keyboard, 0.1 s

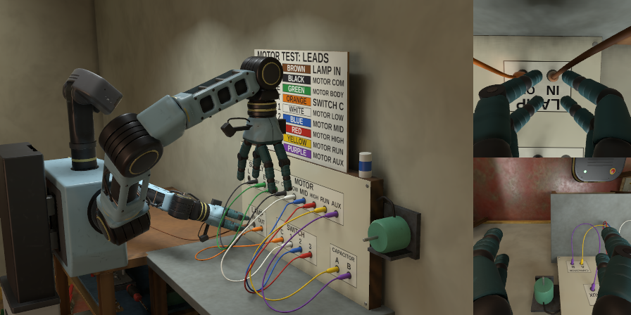R 46 307 1248, 0 100 0, -47 0 88, 112, tips 19 -66 131, 19 66 131, -19 66 131, -19 -66 131. L -5 608 1907, 82 38 42, -46 0 89, 22, tips 18 19 131, 19 -19 131, -19 -19 131, -19 19 131. Base. Camera 691, -1 20 98, 100 3 0

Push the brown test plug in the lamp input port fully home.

L> a3 i1 l2 x6 thumb 0 -4 0 index 0 5 0 middle 0 5 0 ring 0 -5 0
